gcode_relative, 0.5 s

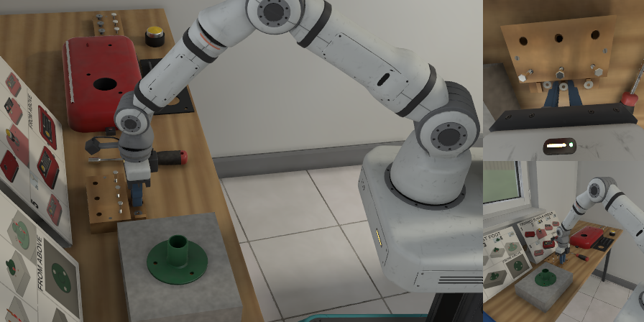R 650 -92 25, 0 0 -100, 18 -98 0, 17. Base. Camera 573 1061 1065, -10 -77 -63, -100 6 7

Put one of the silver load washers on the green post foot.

G91 G1 X-4.3 Y19.1 Z72.1 A0.0 B-0.1 C2.5 S12.6
